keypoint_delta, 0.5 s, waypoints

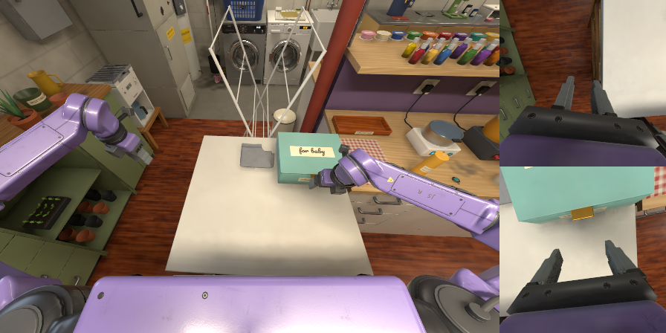R 269 534 290, 2 96 28, 100 0 -5, 81. L -374 459 357, 4 99 13, 95 1 -31, 33. Base. Head 0 55. Camera 688, 0 82 57, 100 0 0

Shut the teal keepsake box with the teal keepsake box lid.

R494466503496509448496510448 L500500500 B500500500 E501500
